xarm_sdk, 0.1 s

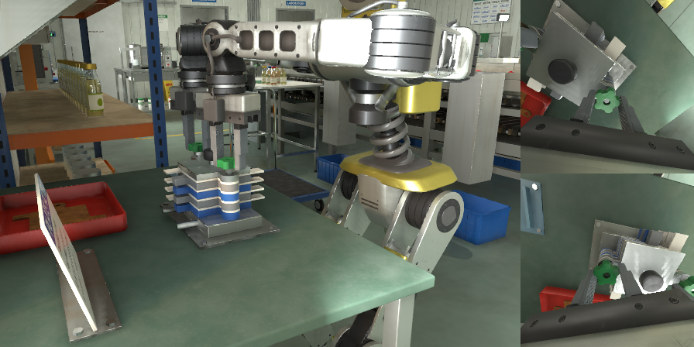R 441 -69 138, 0 1 -100, -38 93 0, 40. L 447 86 137, 0 0 -100, -38 92 0, 40. Base. Camera 779 773 328, -48 -83 -27, -86 50 -1
right.set_servo_cartesian([440.9, -69.5, 137.7, 179.7, 0.4, -157.7])
right.set_gripper_position(312)
left.set_servo_cartesian([446.8, 86.3, 137.2, 179.9, 0.2, -157.5])
left.set_gripper_position(312)
base.move(0.0, 0.0, 0.0)

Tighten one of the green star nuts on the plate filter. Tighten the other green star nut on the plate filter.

right.set_servo_cartesian([440.6, -70.4, 137.7, 179.7, 0.4, -187.2])
right.set_gripper_position(221)
left.set_servo_cartesian([446.4, 85.3, 137.2, 179.9, 0.2, -187.0])
left.set_gripper_position(221)
base.move(0.1, -0.1, 0.0)
